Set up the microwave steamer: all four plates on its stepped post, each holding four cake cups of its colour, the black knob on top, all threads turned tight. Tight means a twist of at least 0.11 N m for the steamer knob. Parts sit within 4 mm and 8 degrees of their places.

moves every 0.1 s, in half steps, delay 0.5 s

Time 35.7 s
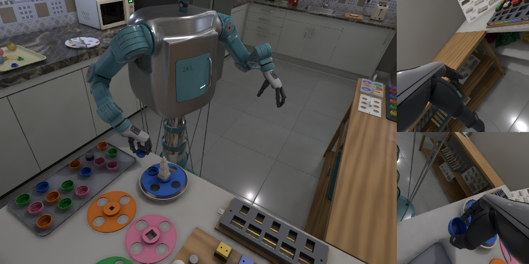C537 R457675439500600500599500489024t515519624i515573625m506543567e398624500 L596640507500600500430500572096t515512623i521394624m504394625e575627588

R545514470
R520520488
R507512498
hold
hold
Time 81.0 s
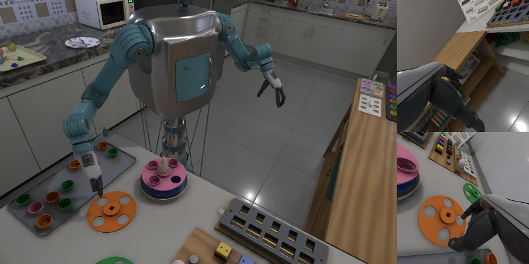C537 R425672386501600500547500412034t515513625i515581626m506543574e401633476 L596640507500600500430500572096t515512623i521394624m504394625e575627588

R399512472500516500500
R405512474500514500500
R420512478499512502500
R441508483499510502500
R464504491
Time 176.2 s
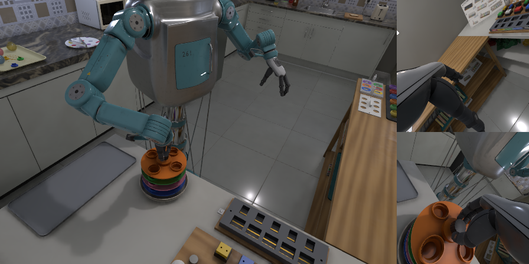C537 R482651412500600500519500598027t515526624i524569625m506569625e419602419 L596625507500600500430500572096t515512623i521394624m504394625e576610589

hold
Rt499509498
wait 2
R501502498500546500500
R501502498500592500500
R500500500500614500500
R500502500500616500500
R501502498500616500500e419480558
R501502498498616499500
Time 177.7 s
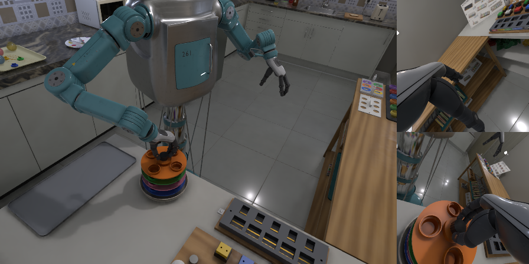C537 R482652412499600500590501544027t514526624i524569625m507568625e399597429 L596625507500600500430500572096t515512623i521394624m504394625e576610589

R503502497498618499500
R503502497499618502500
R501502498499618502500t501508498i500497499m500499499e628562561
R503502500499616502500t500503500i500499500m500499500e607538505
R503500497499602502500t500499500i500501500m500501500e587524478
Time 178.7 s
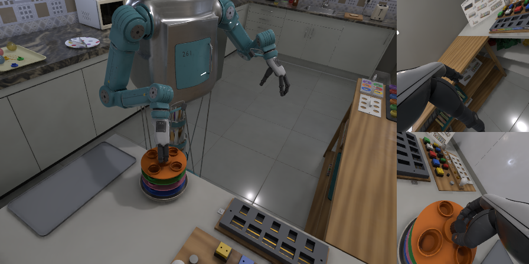C537 R482652413500600501496501400028t513525624i524567625m506568624e424630473 L596625507500600500430500572096t515512623i521394624m504394625e576610589

R502498501501384498500t501495500i500505500
R502498501501382498500
R502498501501384498500
R501498498503392497500i500501500e480368375
R500500497503400497500t500501500e512398396
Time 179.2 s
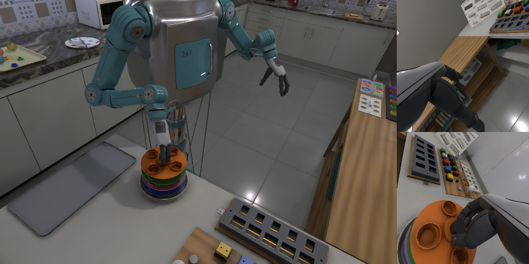C537 R481653412499600500536500407035t514521624i524571625m506571625e408623464 L596624507500600500430500572096t515512623i521394624m504394625e576610589

R499498494501404498500
R498498496500402500500e544502456
R498498499501398498500
R502498501504390498500
R502498501503386500500t500504500i500496500m500496500
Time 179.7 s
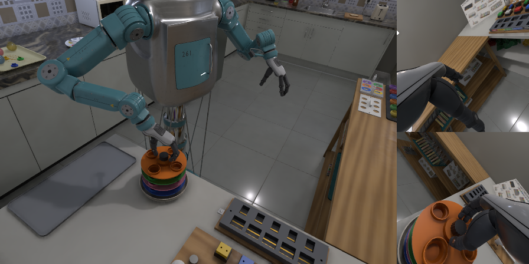C537 R482653413499600500598501482045t515516624i524576625m506577625e390592435 L596625507500600500430500572096t515512623i521394624m504394625e576610589

R503498500500384500500t500505500i500490500m500491500
R503498500500400500500
R500498500500442503500t500504500i500496500m500496500
Rt500504500i500501500m500497500
hold
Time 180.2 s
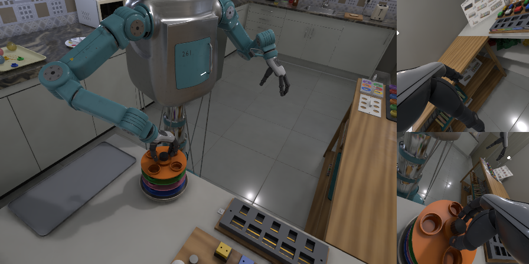C537 R481652412500600500575500566045t515517624i524577625m506577625e402592422 L596625507500600500430500572096t515512623i521394624m504394625e576610589

R500500500500500500500t500504500m500501500
Rt500502500i500498500m500499500
R500500500500504500500t500504499i499496499m500498499
R500500500500534500500t500503499
R500502500500572500500t500505499i500496499m500496499
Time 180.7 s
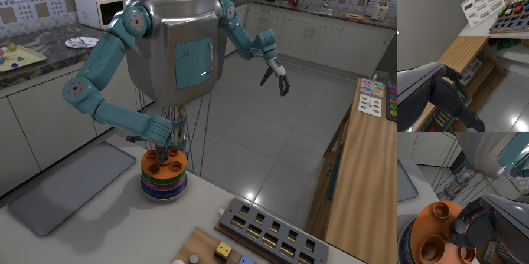C537 R482652412500600500518500598031t515523624i524570625m506569625e418598417 L596625507500600500430500572096t515512623i521394624m504394625e576610589

R498502499500596500500t501506499
R498500499500602500500t501508499i500496500
R498500499500602500500t501509498i499495499m500496499
R498502499500604500500t501509498m500495499
R500502500498602499500t501509498i499494499e444456527
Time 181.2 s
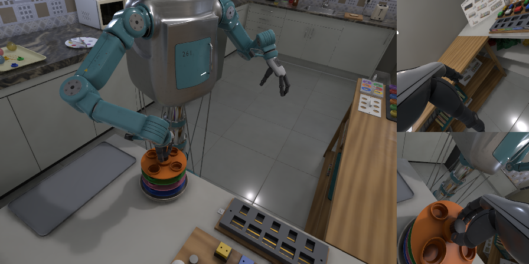C537 R482652412500600500534500594029t515525624i524569625m506568625e416598417 L596625507500600500430500572096t515512623i521394624m504394625e576610589

R503500503498598499500e456520560
R503502503500598500500e470584597
R500502500500602500500
R500502500498604499500e518618620
R500502500497604500500t503511498i499497499
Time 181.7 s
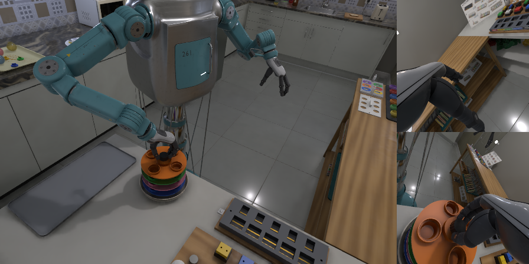C537 R482652412499600500595501531027t515526624i524569625m507567625e397587424 L596625507500600500430500572096t515512623i521394624m504394625e576610589

R500502500499604502500
R503502500499604502500
R503502500499604502500
R503502500499604502500t501510498m500497499
R503502500500604500500t501504499i500498500m500499500e628552545
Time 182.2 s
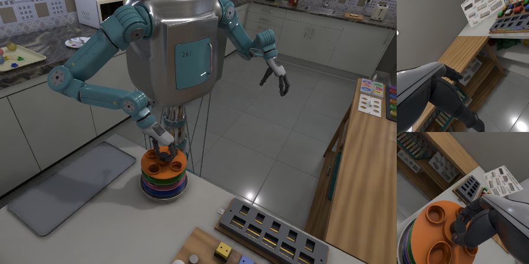C537 R482652412500600500584500445027t514525624i524567625m507566625e392603446 L596625507500600500430500572096t515512623i521394624m504394625e576610589

R504502501500602500500t500499500i500501500m500501500e614534513
R504500501500542503500
R503500500500458503500t501499500i500502500m500502500e455486486
R500502500500402500500t501498500i500503500m500502500
R499500502500386500500t500497500i500505500m500504500
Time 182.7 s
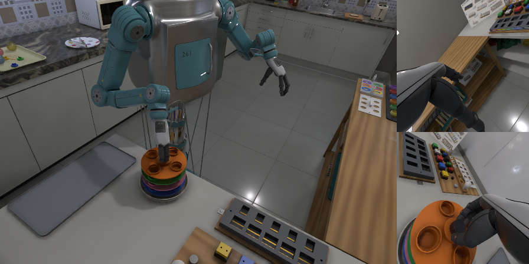C537 R481652412500600500507500400027t515524624i524567625m507566625e416627469 L596625507500600500430500572096t515512623i521394624m504394625e576610589

R500500500500382500500t500493500i500507500m500508500
R501500498501382498500t500495500
R500500500501384498500t500497500i500504500m500505500
R500498503501384498500
R502498501503388500500
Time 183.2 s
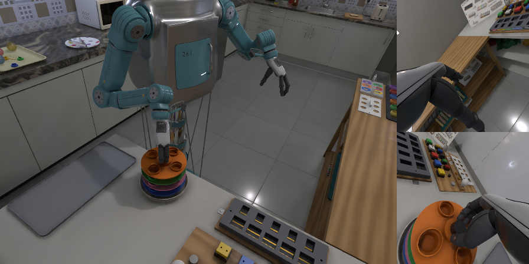C537 R482653412500600500519500402033t515521624i524570625m507569625e418628468 L596625507500600500430500572096t515512623i521394624m504394625e576610589

R500500497503398500500e505378380
R498500493501404498500e526430418
R498500493501404498500
R500498497501400498500
R502498501501392498500
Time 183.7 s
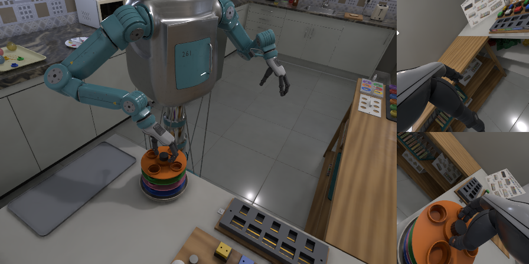C537 R482653413499600500594501467045t515516624i524577625m507577625e391601444 L596625507500600500430500572096t515512623i521394624m504394625e576610589

R502498501503386500500t500504500i500498500m500497500
R502500501503384500500t500507500i500492500m500495500
R503500500502392501500i500490500
R501500498499430502500t500505500i500496500m500495500
R500498500499470502500t500504500i500496500m500495500
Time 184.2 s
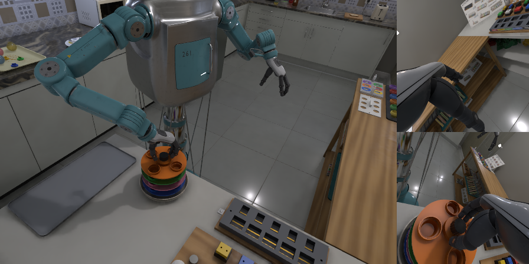C537 R482653412500600499585501552045t515516624i524577625m507577625e397587424 L596625507500600500430500572096t515512623i521394624m504394625e576610589

Rt500504500i500501500m500495500
R498500499t500502499i500497499m500500499
Rt501506498i500496499m500500499
R500502500500524500500m500499499
R500502500500562500500t501506499i499495499m500497499
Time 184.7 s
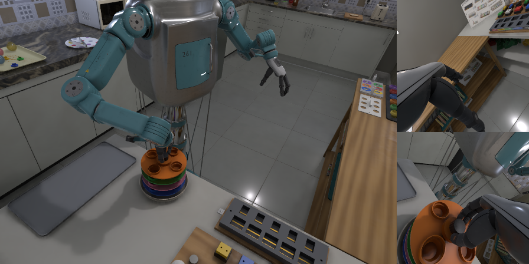C537 R482652412500600500519500598032t515523625i524570625m507571625e417598417 L596625507500600500430500572096t515512623i521394624m504394625e576610589

R497500500500592500500t500504500m500499500
R497500500500602500500t500505499m500499500
R500500500500602500500t501506499i499495499m500498500
R500502497500602500500t502508498
R500502500500604500500t502509498i499494499m500497499e442454527
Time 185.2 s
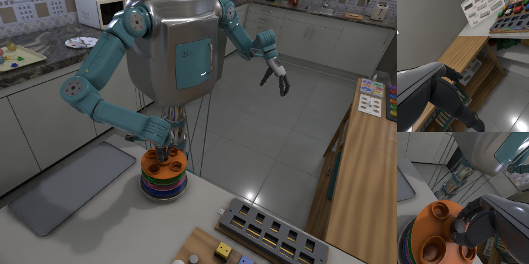C537 R482652412500600500530500596028t515526624i524569625m507569624e417598417 L596625507500600500430500572096t515512623i521394624m504394625e576610589

R503500503500602500500e452512559
R503500503498600499500t501509498i499493499m500497499e467570591
R502500501498602499500t502510498
R500500500498606499500e513616619
R501500498500606500500
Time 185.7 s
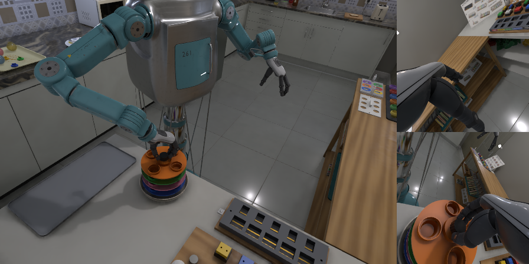C537 R482653412499600500593501536027t515526624i524569625m506568625e398587423 L596625507500600500430500572096t515512623i521394624m504394625e576610589

R501502498500604500500
R503502500499604502500
R503500500499604502500
R503500500499604502500
R503502500499604502500t501506499i500498499m500499500
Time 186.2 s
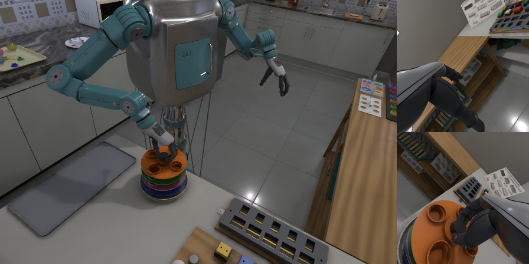C537 R482653412500600501585500448027t514525624i524567625m506567624e391602445 L596625507500600500430500572096t515512623i521394624m504394625e576610589

R503502500500604503500t500501500i500501500m500501500e621540516
R504500501500556503500t500499500
R504500498500472503500t500498500i500502500m500502500
R501502498502410501500t501498500i500503500m500502500
R499500502500388500500t501498500i500503500m500503500
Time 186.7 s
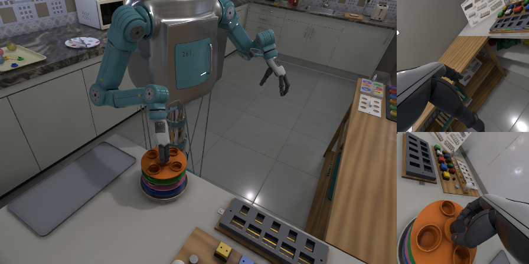C537 R481653412501600500510500400027t515525624i524567625m506567624e415627469 L596625507500600500430500572096t515512623i521394624m504394625e576610589

R500500503501384498500t500495500i500507500m500507500
R502500501501382498500i500506500m500507501
R502500501501382498500t500497500i500505500
R500500503503382500500
R502500501503386500500
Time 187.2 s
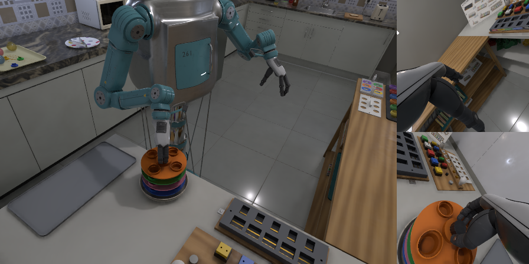C537 R482653412499600500514500401033t515521624i524570625m506569624e419628468 L596625507500600500430500572096t515512623i521394624m504394625e576610589

R501500498501396498500e499374378
R498500496501404498500e522416410
R497500495501406498500
R498498496501402498500
R501498498501396498500
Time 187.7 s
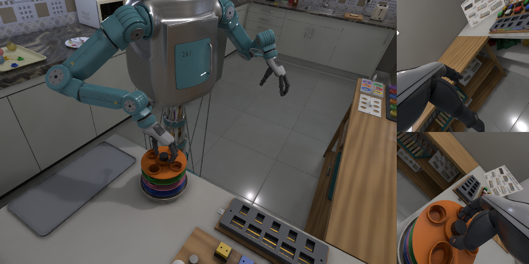C537 R482653413499600500593501463044t515517624i524576625m506576625e391602445 L596625507500600500430500572096t515512623i521394624m504394625e576610589

R502498501503390500500t501502500i500499500m500499500
R502498501502384501500t501506500i500494500m500495500
R502498501502384501500i500490500
R501498498502416501500t500505500i500495500m500495500
R500498500502460501500t500504500i500495500m500495500
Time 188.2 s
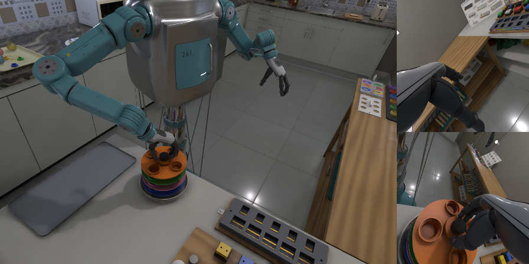C537 R482653412500600499588501548044t515517624i524576625m506576625e396586424 L596625507500600500430500572096t515512623i521394624m504394625e576610589

R498500499499490502500t500503500i499500500m500495500
Rt500499500i500499500m500499500
R500500500t500503499i500498499m500499499
R500502500500514500500t500508498i500495499m500497498
R500502500500556500500t501510498i499495499m500496498
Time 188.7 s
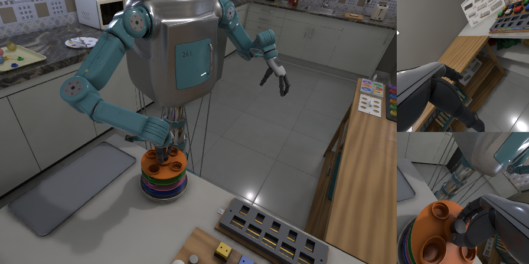C537 R482652412500600501521499598032t515523624i524570625m506571625e417598417 L596625507500600500430500572096t515512623i521394624m504394625e576610589

R500502500500594500500t501507499m500497499
R497500500500612500500t501508499i499495499m500497500
R498500499500614500500t501509498i499494499m500496499
R498502499499612502500e426438527
R502502501500606500500e441472540
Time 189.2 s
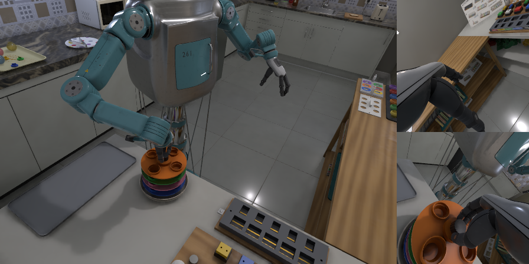C537 R482653412500600500527500596028t515525624i524568625m506568625e417598417 L596625507500600500430500572096t515512623i521394624m504394625e576610589

R502500504500604497500e454540579
R502502504500608497500e471592611
R500502500498614499500e499620631
R500500500499616502500
R500500500499618502500
